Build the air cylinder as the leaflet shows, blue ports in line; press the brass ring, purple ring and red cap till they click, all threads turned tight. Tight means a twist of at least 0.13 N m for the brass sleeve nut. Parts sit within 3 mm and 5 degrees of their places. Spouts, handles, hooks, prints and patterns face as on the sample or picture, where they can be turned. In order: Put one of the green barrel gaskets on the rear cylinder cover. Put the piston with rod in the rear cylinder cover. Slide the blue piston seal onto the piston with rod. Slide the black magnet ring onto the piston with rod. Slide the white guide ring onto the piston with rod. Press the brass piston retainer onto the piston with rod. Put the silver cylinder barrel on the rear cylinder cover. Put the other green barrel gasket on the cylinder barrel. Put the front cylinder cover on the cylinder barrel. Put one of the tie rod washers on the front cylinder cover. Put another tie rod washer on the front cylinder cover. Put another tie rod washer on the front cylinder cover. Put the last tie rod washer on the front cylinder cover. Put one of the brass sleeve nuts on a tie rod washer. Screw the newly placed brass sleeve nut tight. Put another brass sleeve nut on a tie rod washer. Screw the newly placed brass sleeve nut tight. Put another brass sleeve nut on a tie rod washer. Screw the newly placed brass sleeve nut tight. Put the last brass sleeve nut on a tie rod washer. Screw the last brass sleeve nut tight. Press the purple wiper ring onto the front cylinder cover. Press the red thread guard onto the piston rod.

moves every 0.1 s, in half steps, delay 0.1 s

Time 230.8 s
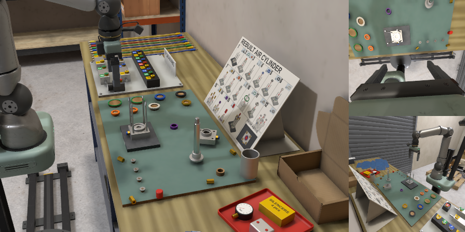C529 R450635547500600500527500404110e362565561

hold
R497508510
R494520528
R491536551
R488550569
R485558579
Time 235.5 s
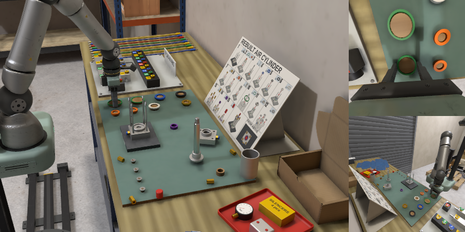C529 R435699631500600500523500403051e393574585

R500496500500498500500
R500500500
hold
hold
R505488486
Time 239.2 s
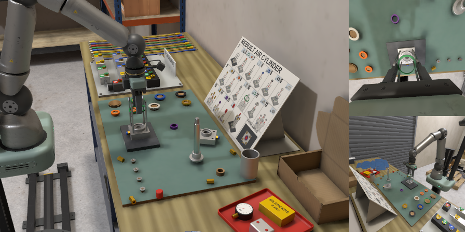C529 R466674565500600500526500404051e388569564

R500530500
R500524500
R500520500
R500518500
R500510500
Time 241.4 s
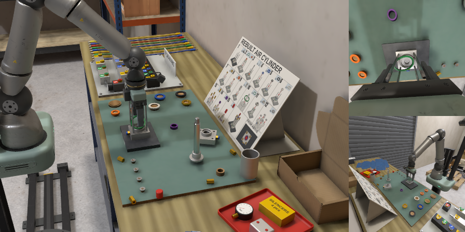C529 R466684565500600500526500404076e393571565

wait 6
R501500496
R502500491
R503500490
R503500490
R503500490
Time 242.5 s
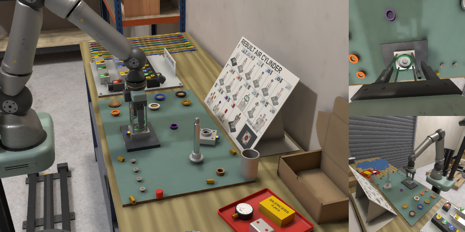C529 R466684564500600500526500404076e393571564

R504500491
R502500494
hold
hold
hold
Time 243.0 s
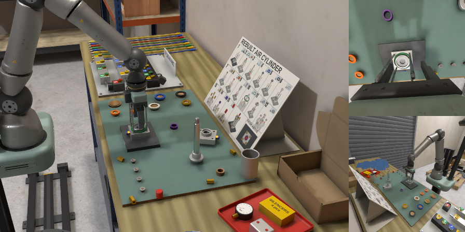C529 R466684562500600500526500404076e394571564

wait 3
R500478500
R500452500
R500424500
R499408504500500503500
R494412521497500510500
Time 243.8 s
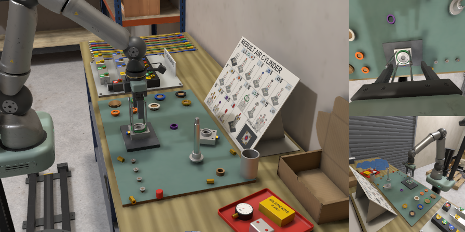C529 R467671562500600500526500404076e388569564

R491432541495500519500
R487462563492500527500
R482486577490500533500
R482496582490500536500
R482498582492500537500
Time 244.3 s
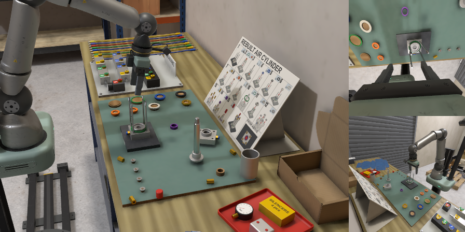C529 R463658577478597493527500404076e390570567

R481506581491500538500
R481516581490500536472
R482536577490500533500
R482556572491500531500
R487576560494500528500
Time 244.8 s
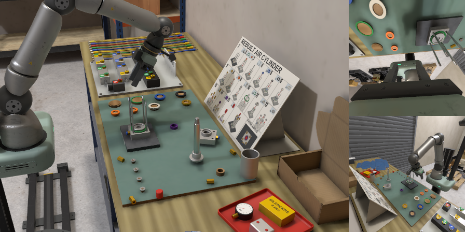C529 R458663600447584485527500404048e409579577

R489588547496500522500
R491594538497500518500
R492592534496500515500
R495572526497500510500
R497548518498500506500
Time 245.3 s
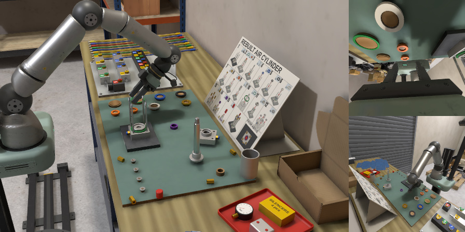C529 R455687611432571481527500404048e426595588

R498524509
hold
R500500500
hold
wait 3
R500514500
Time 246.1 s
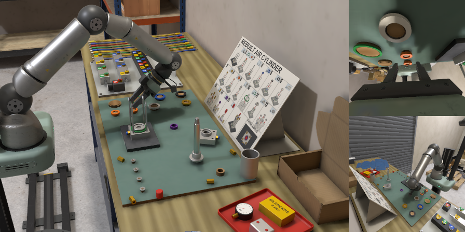C529 R455692613431570481527500404048e429600590

R500530500
R500532500
R500524500
R500512500
hold
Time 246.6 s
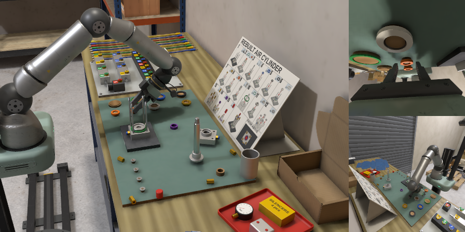C529 R455698613431570481527500404048e431603591

hold
R500500500500500500483
hold
hold
hold
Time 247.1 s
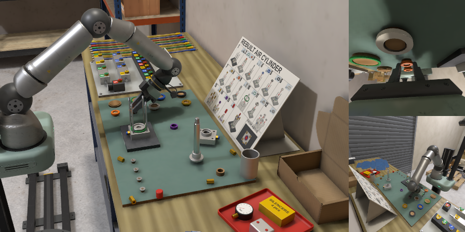C529 R455698613431570481527500404031e431603591

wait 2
R500490500
R500478500
R501462496
R503450490500496500500
R506440469500486500500
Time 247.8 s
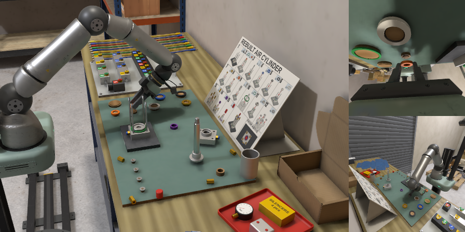C529 R455692613431570480527500404031e430600591

R509434452500478500500
R512430441499472502500
R513428437499470502500
R514428435500470500500
R513428434500470500500
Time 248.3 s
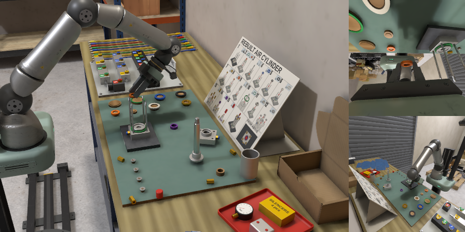C529 R458673598437570465549500413031e423591586

R514430435499468502500
R514434433499468502500
R515446431500468500500
R513462430500466500500
R515488428498466499500
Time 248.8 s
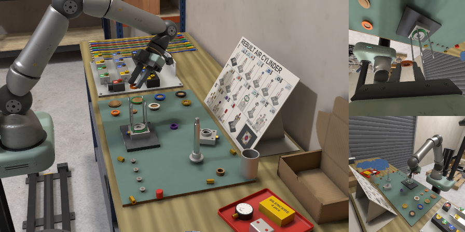C529 R462656579451570448573500431031e414583579

R515510431498468499500
R513522447499476502500
R508524466499482502500
R505516484
hold
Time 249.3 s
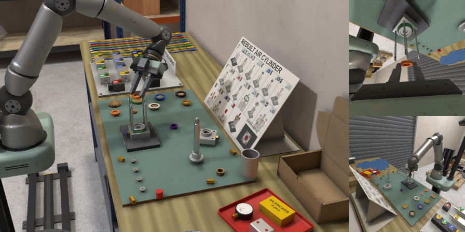C529 R465659565464569437587500450031e409579575

hold
R500500500
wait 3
R500506500
R500514500
R500524500
R500532500
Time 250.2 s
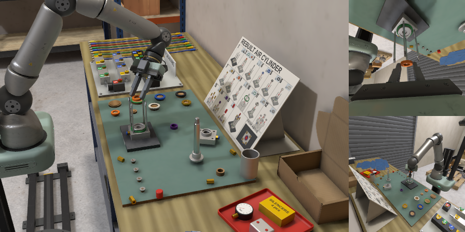C529 R465661564464569437587500450031e410579575

R500542500
R500550500
R502562501
R500566500
R500556500
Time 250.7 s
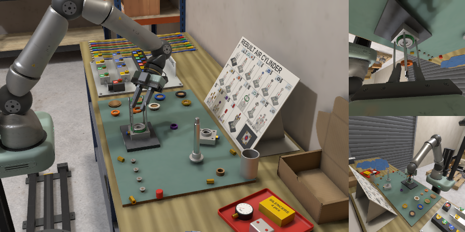C529 R465674565464569437587500450031e415583576

R500538500
R500524500
R500518500
R500516500
R500514500
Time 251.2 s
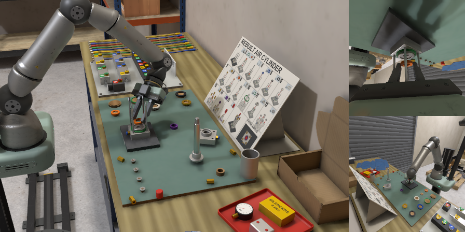C529 R465684564464569437587500450031e420587577

R499512502
R499512502
R500508500
hold
hold
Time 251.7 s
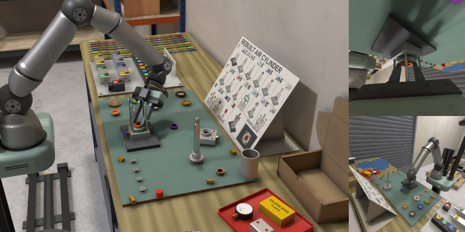C529 R465687565464569437587500450031e421588578

R500500500501500498505
hold
hold
hold
R504490505
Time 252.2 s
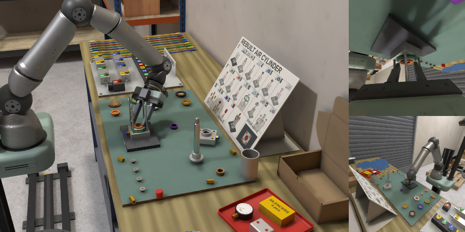C529 R465687565465570438587500450036e421588578

R507478513
R517468533
R531460552
R545452560500498500500
R555446553500494500500
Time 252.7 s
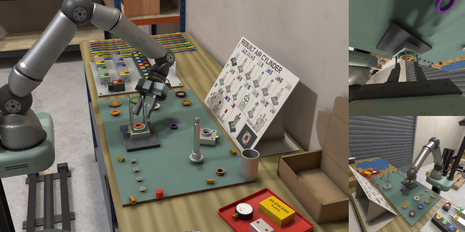C529 R469681572465570438587500450036e421588580

R568444517504488498500
R579448480507484498500
R583448460507482498500
R585450462507482498500
R581452454508482496500
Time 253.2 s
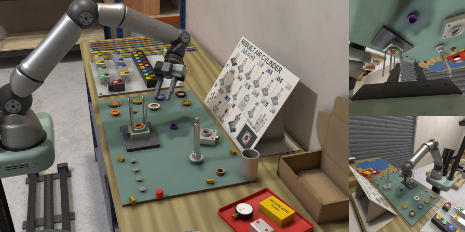C529 R489666574473573437592501461036e425592580

R578458444508480496503
R569466429508478496500
R559478417508476496500
R542488406508476496500
R531498400510478497500e489486441
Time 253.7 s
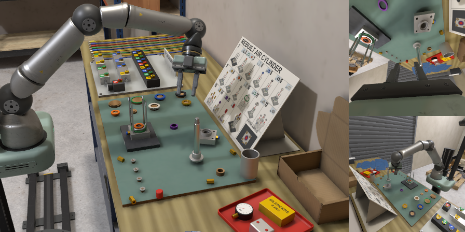C529 R509655556487579440598500480039e429594572

R524504400508480499500e491488440
R520506405508480499500
R514504425507484498500
R510504447504490498500
R505502474503494500500
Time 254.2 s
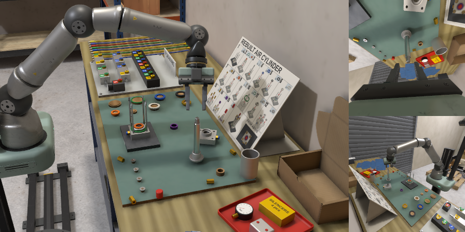C529 R515656531499583445600500498039e427591558

hold
hold
hold
hold
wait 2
R502518501
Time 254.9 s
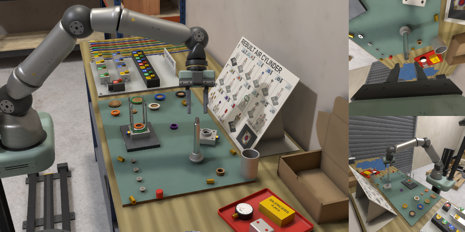C529 R516656527501584446600500501039e426591556

R502538501
R500548500
R500546500
R500536500
R500524500
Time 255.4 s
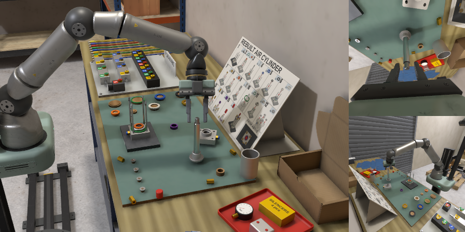C529 R516665527500584446600500501039e428593556

R500512500
hold
hold
R500500500500500500461
hold
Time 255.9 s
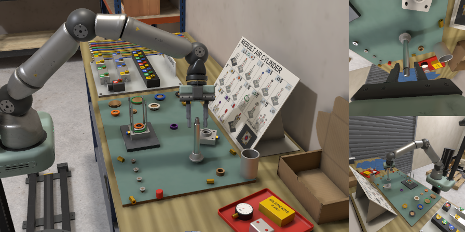C529 R516668527501584446600500501039e429594556

hold
hold
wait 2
R500490500
R499476502
R497452500
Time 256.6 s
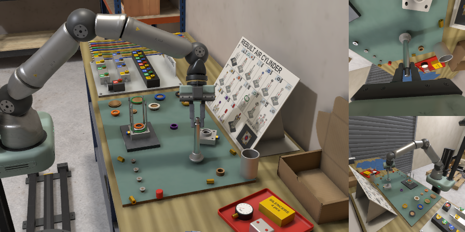C529 R516668527500584446600500501019e429594556

R494434505
R477428517
R457430533
R443428542
R435428549
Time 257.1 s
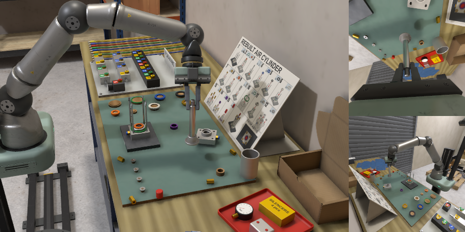C529 R511652531501584446600500501019e421587558

R432428549
R432428549
R431428551
R430430552
R426438554
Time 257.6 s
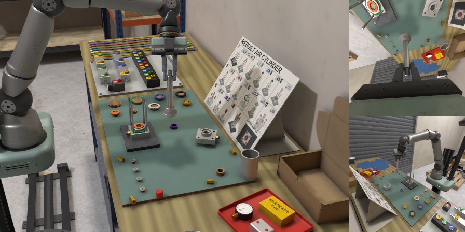C529 R492633545501584446600500501019e403575563

R422454556
R419482559
R422506559
R438520545
R457522530
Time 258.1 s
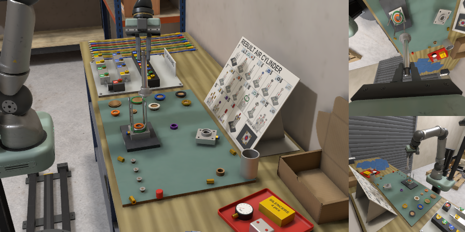C529 R471624560501584446600500501019e384568566

R481514515
hold
hold
R500498500
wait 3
R500506500
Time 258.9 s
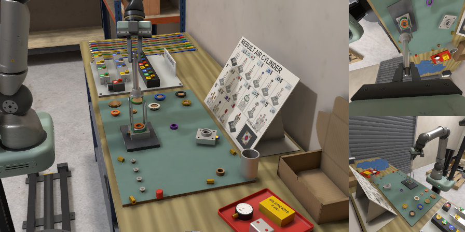C529 R466628564500584446600500501019e380567567

R499516502497500500500
R499534502
R499552502
R500564500
R500566500
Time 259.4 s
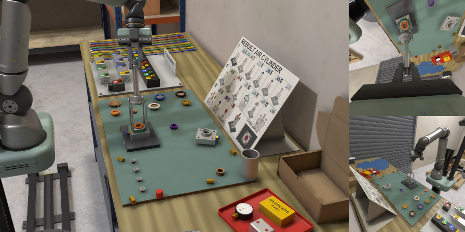C529 R465636564500583445600500501019e382567567

R500560500
R499550502
R499540502
R499532502
R500524500
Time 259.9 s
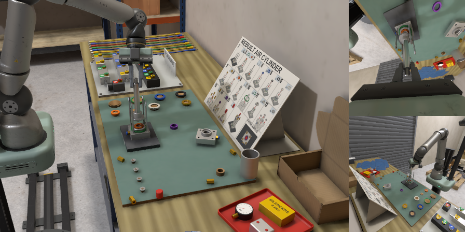C529 R465652564500583445600500501019e387569567

R500518500
R500514500
R499512502
R499506502
hold
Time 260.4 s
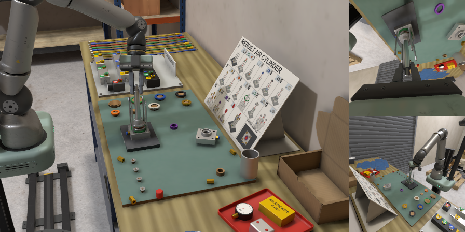C529 R465657564500583445600500501019e389569568

R500498500
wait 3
R500500500
R500504500
R500506500500500500500
R499504502
